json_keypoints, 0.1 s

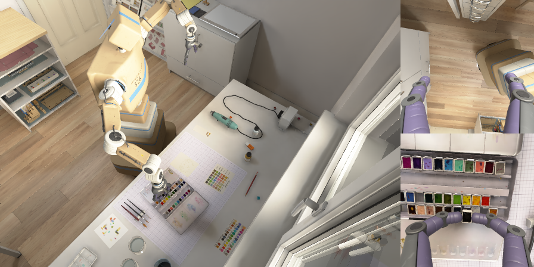R 363 -653 27, 12 -8 -99, -57 -82 0, 13, tips 0 -16 130, 0 14 131. L 370 291 192, 0 0 -100, -34 -94 0, 126, tips 0 75 146, 0 -74 147. Base. Camera 592 -1121 1406, -5 55 -84, 99 13 2
{"right": {"points": [348.8, -643.1, 145.6, 372.2, -639.3, 26.8, 353.6, -666.1, 26.7], "thumb": [0.0, -15.6, 130.3], "index": [0.0, 13.6, 130.6]}, "left": {"points": [369.9, 290.9, 311.8, 344.9, 222.4, 191.7, 394.9, 359.7, 191.8], "thumb": [0.0, 74.6, 146.0], "index": [0.0, -74.1, 146.5]}, "base": [0.0, 0.0, 0.000]}

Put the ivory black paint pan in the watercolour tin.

{"right": {"points": [349.3, -641.8, 139.1, 372.0, -639.3, 20.3, 354.9, -663.7, 20.3], "thumb": [0.0, -14.3, 129.9], "index": [0.0, 11.9, 130.3]}, "left": {"points": [369.8, 290.9, 312.0, 344.7, 222.3, 192.0, 394.7, 359.5, 192.0]}, "base": [-0.1, -0.1, 0.000]}
